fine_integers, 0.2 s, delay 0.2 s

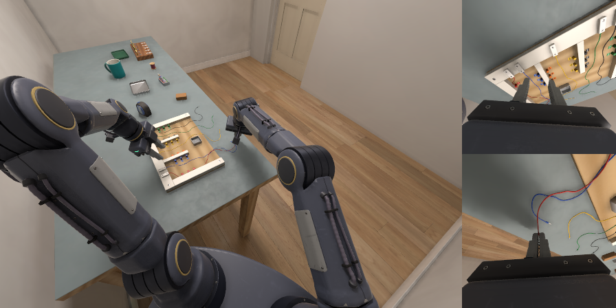R 620 230 39, 33 23 -92, -24 96 15, 2. L 378 454 88, 29 -22 -93, 90 38 19, 39. Camera 45 31 630, 60 24 -77, 37 -93 0
61998,22992,3907,-2926,27500,2778,198,37833,45450,8771,15679,22838,-264,3865

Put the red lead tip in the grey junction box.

61620,26456,4780,-8463,24604,-616,18,36424,47707,10125,10372,23720,-1025,3865
